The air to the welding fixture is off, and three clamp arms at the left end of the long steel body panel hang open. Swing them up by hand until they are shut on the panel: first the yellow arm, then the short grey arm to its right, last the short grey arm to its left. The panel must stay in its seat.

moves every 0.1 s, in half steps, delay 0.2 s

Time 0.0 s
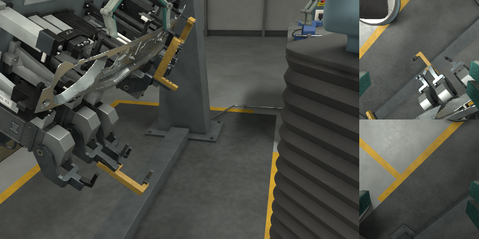C526 R638566589500600500412500453120e648527533 L478540442500600500412500453120e498483385

hold
R500502500 L500502500
R500506500e500506500 L500506500e500506500
R500514500e500514500 L500514500e500514500
R500522500e500524500 L502522500e500522500
R500526500e500530500 L500526500e502528500
R500532500e500536500 L500532500e502534500
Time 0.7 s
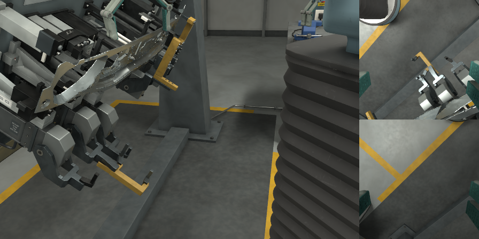C526 R638567589500600500412500453120e648529533 L478541442500600500412500453120e498485385

R500540500e500542500 L500540500e500542500
R500548500e500546500 L502548500e498550498
R500554500e500550498 L500554498e496556498
R500552500e500550498 L500552498e498554498
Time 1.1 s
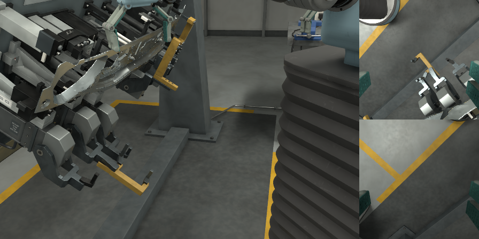C526 R638575589500600500412500453120e648536533 L478548442500600500412500453120e498492385

R500550498e500550500 L500550500e500550500
R500546500e500548500 L500546500e500546500
R500544500e500544500 L500542500e500544500
R502540500e500542500 L502540500e500540500
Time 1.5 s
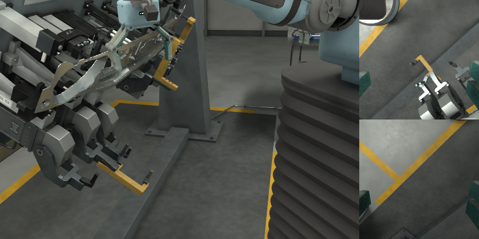C526 R638586589500600500412500453120e648546533 L478560442500600500412500453120e497503385

R500540500e500542500 L500540500e500542500
R500542500e500544500 L500542498e500544500
R500546500e500546500 L500546500e500546500
R500548498e500548500 L500548500e500548500
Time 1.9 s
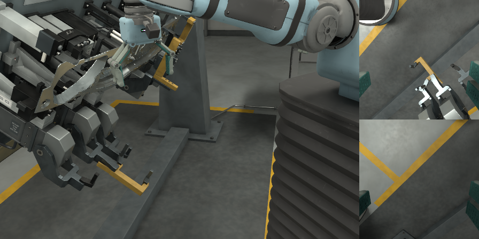C526 R638595589500600500412500453120e648555533 L478569442500600500412500453120e498512385

R500544500e500546500 L500544500e500544500
R500542500e500544500 L500542500e500544500
R502544500e500544500 L502544500e500544500
R500542500e500542500 L502542500e500542500
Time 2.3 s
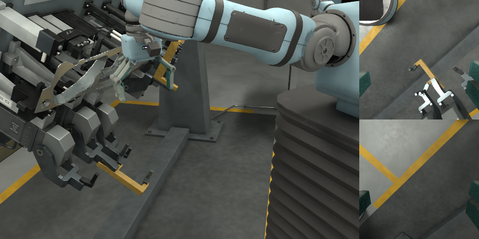C526 R638604589500600500412500453120e648565533 L478578442500600500412500453120e497522385

R500540500e500542500 L500540500e500540500
R500544500e500544500 L500544500e500544500
R500544500e500544500 L500542498e500544500
R500544500e500546500 L500544500e500546500
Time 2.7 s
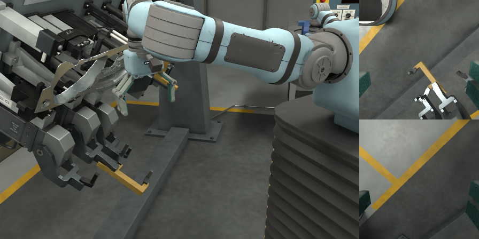C526 R638613589500600500412500453120e648574533 L478587442500600500412500453120e498531385

R500546500e500546500 L500546500e500548500
R500544498e500546500 L500546500e500546500
R500544500e500544500 L500544500e500544500
R502546500e500546500 L500544500e500546500
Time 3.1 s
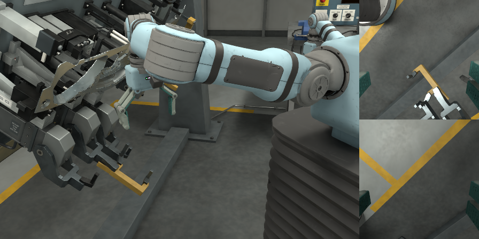C526 R638623589500600500412500453120e648583533 L478596442500600500412500453120e498540385

R502546500e500546500 L500544500e500546500
R500544500e500546500 L500544500e500546500
R500546500e500546500 L500548500e500548500
R500546500e500546500 L500548500e500548500
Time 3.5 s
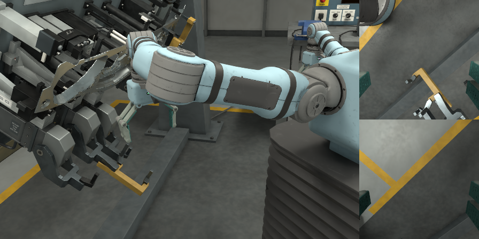C526 R638632589500600500412500453120e648593533 L478606442500600500412500453120e498549385

R500548500e500548500 L500548500e500548500
R500546500e500548500 L502546500e500548500
R500548498e500548500 L502546500e500548500
R500542500e500544500 L500542500e500542500
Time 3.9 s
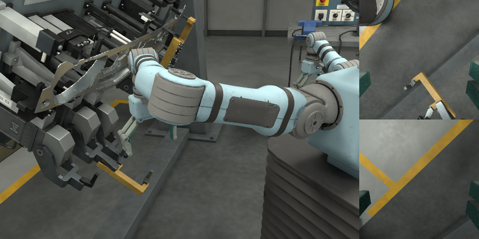C526 R638642589500600500412500453120e648602533 L478615442500600500412500453120e498559385

R500542500e500542500 L500542498e500544500
R500544500e500544500 L500544498e500546500
R500540500e500544500 L500540500e502540500
R500534500e500540502 L500534500e504530502
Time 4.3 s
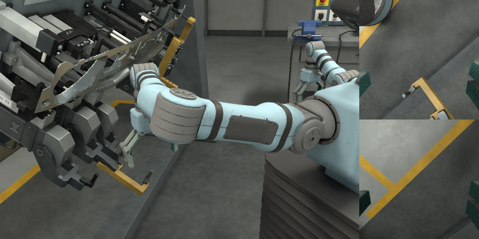C526 R638651589500600500412500453120e648612533 L478625442500600500412500453120e498568385

R500526500e500532502 L500526500e504524502
R500518500 L500518500
hold
L500504500
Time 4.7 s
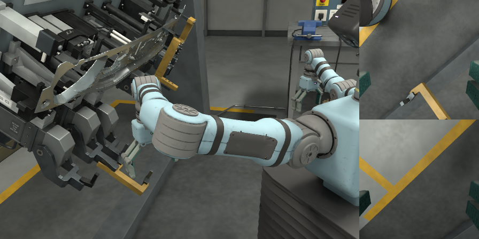C526 R638658589500600500412500453120e648620533 L478632442500600500412500453120e498575385

hold
R502504500
hold
hold
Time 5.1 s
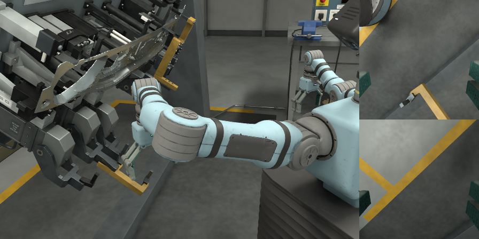C526 R638659589500600500412500453120e648620533 L478633442500600500412500453120e498576385

L493540486488508507500
L486578471477514517500
R498500500 L482596467475520523500
L482594473479522525500
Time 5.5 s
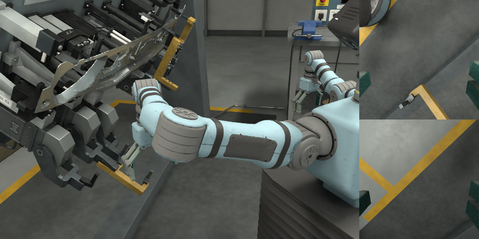C526 R638659589500600500412500453120e648621533 L477636441498600497411497455120e497578386

L481592481484522529500
L481586489490522531500e492586496
L482580501496524534500e501584490
L483572509504522532500e502572492
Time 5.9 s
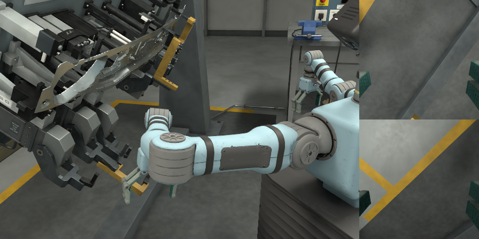C526 R638659589500600500412500453120e648621533 L473656435480597483408476470120e494592386

L487562519510520533500e511574483
L490552527516518533500e521586479
L494540532520516533500
L494530532522512533500
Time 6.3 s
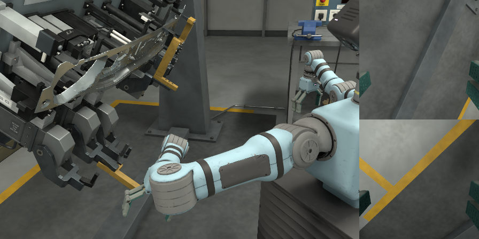C526 R638659589500600500412500453120e648621533 L470671436456589489412455484120e494608384

L494520530524510533500
L494510528524508531500
L495502524524508533500
L495494520524506535500
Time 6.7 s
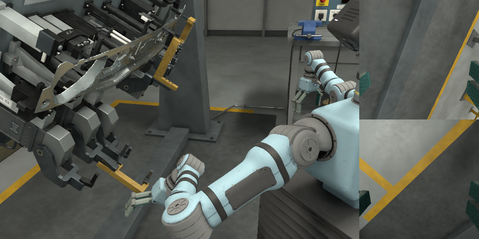C526 R638659589500600500412500453120e648621533 L468678442437577506423438484120e501627379

L497486514522504535500
L497482510520502537500
L500476504518502539500
L502472498514500541500
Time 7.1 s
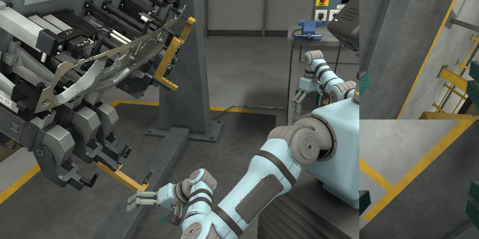C526 R638659589500600500412500453120e648621533 L467677447421559519438425476120e510639375

L504470494510500541500
L509470490506498540500
L515470489502498542500
L519470491496498542500
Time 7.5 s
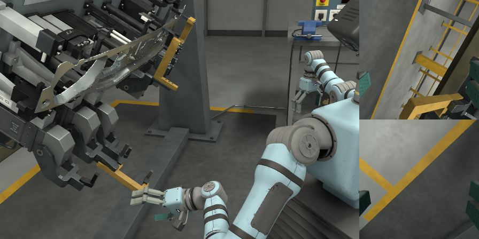C526 R638659589500600500412500453120e648621533 L467671447409534524460414469120e523650373

L524472493490500541500
L530476496486500539500
L534482500482500537500
L536488506482500533500
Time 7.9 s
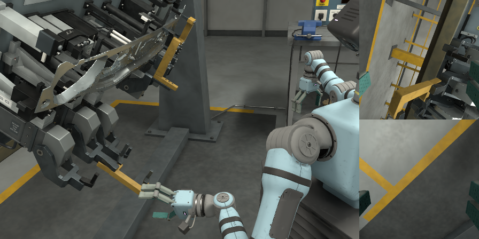C526 R638659589500600500412500453120e648621533 L471665445403508523485405472120e538659373

L524494505487502521500
hold
hold
hold
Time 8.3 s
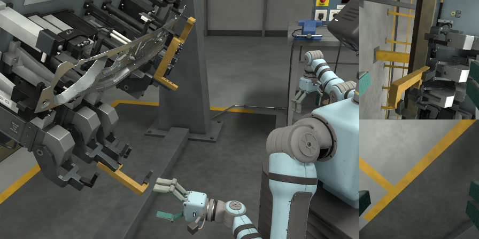C526 R638659589500600500412500453120e648621533 L477663445403490523506402483120e552664375

L502516508500500504460
L505534516498500508460
L505550524496502508460
L504558530494504506460
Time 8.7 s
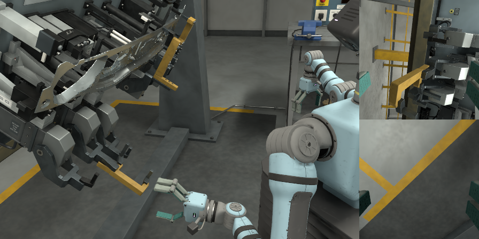C526 R638659589500600500412500453120e648621533 L477664446403488523508402484120e552665376

L502562534494504506460
L498560538496502506460
L487552543496502506460
L475540547494504506460
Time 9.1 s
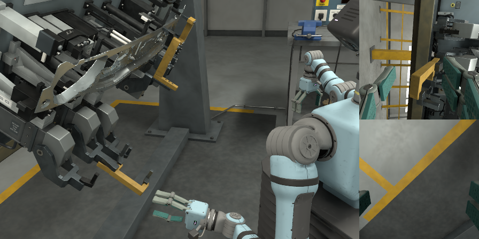C526 R638659589500600500412500453120e648621533 L478675452405483525514402487055e558670385

L461520544494504504470
L450502539494502504500
L444488533494502506500
L444478525496502504500
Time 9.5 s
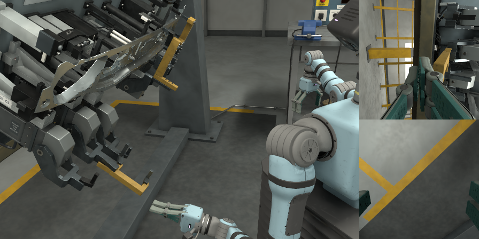C526 R638659589500600500412500453120e648621533 L473683461406478527520402490000e555673397

L453468517498502502500
L469462510
L498460500500500502500
L522458493502498504500
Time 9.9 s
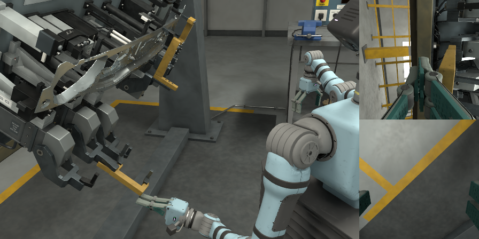C526 R638659589500600500412500453120e648621533 L462679467407475528523403492000e545673402

L537444488504496508500
L545432487505496512500
L545426487507496514500
L543424486509496515500
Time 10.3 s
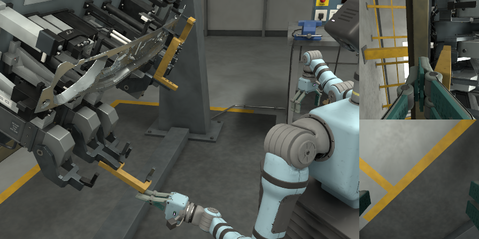C526 R637660589501600500412500453120e648621533 L465673466407475528524403493000e547673398

L539422488509496515500
L537420490509498515500
L535416490509498515500
L531416492507496514500
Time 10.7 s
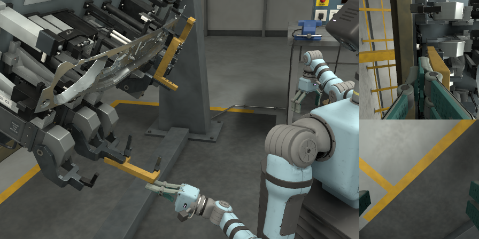C526 R637659589500600500412500453120e648621533 L473662463408468525531405492000e553673395

L526414494507496514500
L522412493509496515500
R504500498 L520410495509498515500
L516410495507498514500
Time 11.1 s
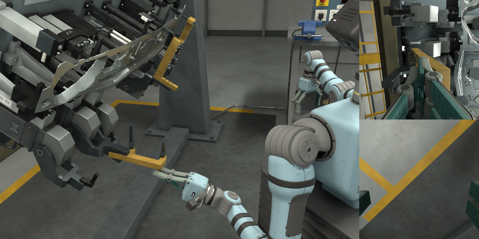C526 R637659589500600500412500453120e648621533 L480648461410462522537408490000e557673393

L512412497507498512500
L510410499507498512500
L506410498507498512500
L502412500505498512500
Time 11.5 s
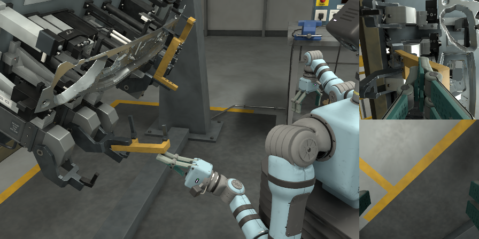C526 R638660589500600500412500453120e648621533 L483633460412456519542410487000e556673395

L500414500505498510500
L496416502507500510500
L492418504507500510500
L488420505505500510500
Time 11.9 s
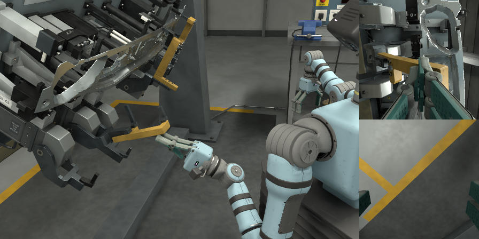C526 R638660589500600500412500453120e648621533 L483617460415451517547413486000e550673399

L484422505505500510500
L480424507505500510500
L478426507505500510500
L475430509
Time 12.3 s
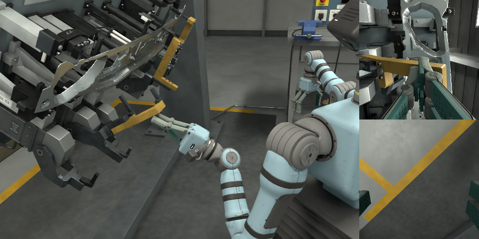C526 R638659589500600500412500453120e648621533 L481603461416448516550415485000e538671406

L471432508504498508500
L469436508504498508500
L469440510504500508500
L469444510
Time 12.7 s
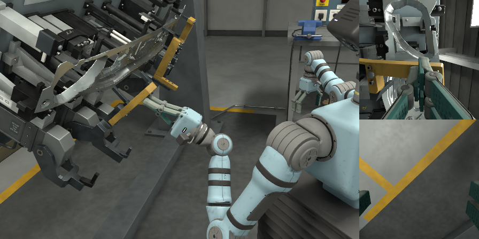C526 R638659589500600500412500453120e648621533 L476590462418445516553417484000e523665411

L469448510504500504500
L469452510504500504500
L471456510502500504500
L473462508
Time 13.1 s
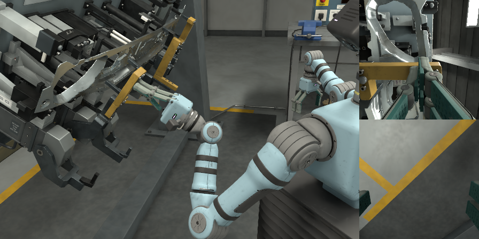C526 R638659589500600500412500453120e648621533 L471580464420442515556419483000e513657415

L482476505502500502500
hold
L498502502
hold
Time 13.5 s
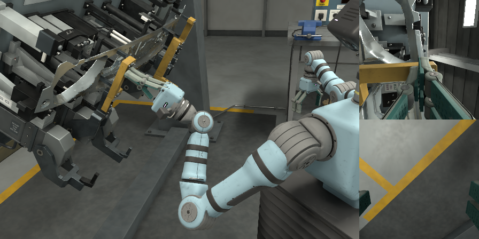C526 R638660589500600500412500453120e648621533 L466572465421440515557420482000e507651417

L500506502
L512526505498502496500
L526550507496502494500
L529576516496502494500
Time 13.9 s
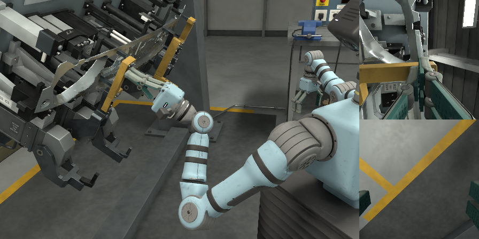C526 R638659589500600500412500453120e648621533 L466573466421440515558420482000e508652417

L525596525496502494500
L516608535496502494500
L506608540496502494500
L499608544496504494500
